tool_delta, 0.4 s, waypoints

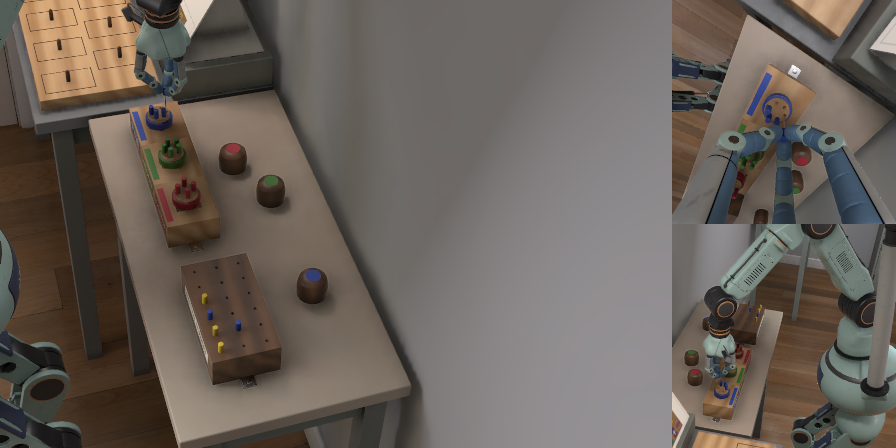R -218 1288 1545, 0 100 0, 94 1 33, 4, tips 0 -10 146, 8 4 146, -9 5 146. Base. Camera 1427, 5 72 69, 100 -7 0

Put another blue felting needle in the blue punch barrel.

R502501526500500500496t500507496i490495494m509495495 B500500500
